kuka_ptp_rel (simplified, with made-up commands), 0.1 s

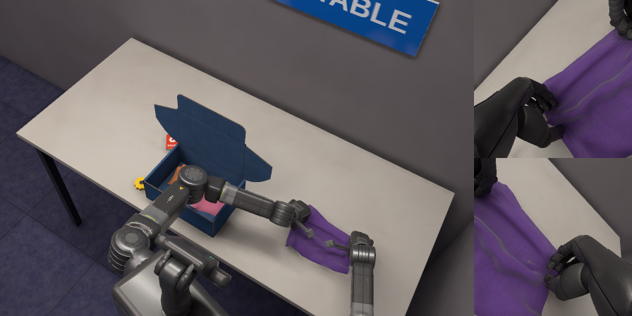R joints 66 26 -69 66 57 -49 13, 645 -129 814, 2 1 -100, 90 44 3, 9, tips 16 39 122, 20 61 124, 4 66 124, -13 63 122, -28 65 109. L joints 73 22 -88 82 35 -68 75, 590 65 815, 2 0 -100, -100 -7 -2, 33, tips 15 -25 124, 21 -73 125, 4 -73 125, -13 -73 122, -28 -74 109. Torso joints 283. Base. Camera -168 -320 2297, 43 40 -81, 72 -69 4

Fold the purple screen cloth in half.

R: GRIP(13.7)
L: PTP_REL {A1 0.10, A2 -0.02, A3 0.06, A4 0.05, A5 0.10, A6 -0.12, A7 -0.06}
L: GRIP(38.9)
